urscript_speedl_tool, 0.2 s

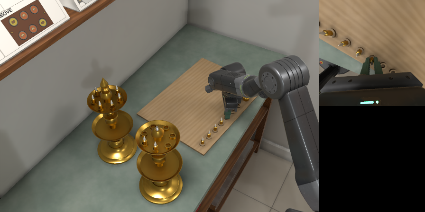R 245 1078 993, 0 100 0, 0 0 100, 12. Base. Camera 1912, -3 72 70, 100 4 0

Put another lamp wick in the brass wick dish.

speedl(in_tool([0.000, 0.001, -0.048, 0.01, 0.00, 0.00]), a=5)
rq_move(255)
set_base([0.000, 0.000, 0.00])
